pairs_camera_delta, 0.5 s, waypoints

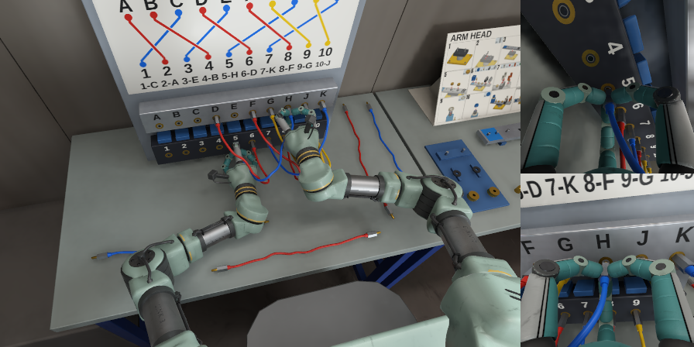R 82 -170 915, -24 -81 54, 78 18 61, 9, tips 0 -15 130, 10 3 131, -12 4 131. L -70 -73 993, -19 -78 60, -7 -60 -80, 9, tips 0 14 132, 10 -5 132, -11 -5 132. Base. Camera 1698, 3 -57 -82

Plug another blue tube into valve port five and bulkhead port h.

R: position x=-4 y=-15 z=+10 rotation rx=+0.1 ry=+0.1 rz=+0.1 grip=-9 thumb thumb_x=+0 thumb_y=+12 thumb_z=-8 index index_x=-13 index_y=-7 index_z=-10 middle middle_x=+12 middle_y=-11 middle_z=-12 | L: position x=-4 y=-14 z=+12 rotation rx=-0.3 ry=-0.1 rz=-0.1 grip=-9 thumb thumb_x=+0 thumb_y=-11 thumb_z=-7 index index_x=-13 index_y=+7 index_z=-10 middle middle_x=+14 middle_y=+8 middle_z=-10 | base forward=+0 left=+0 turn_left=+0.0
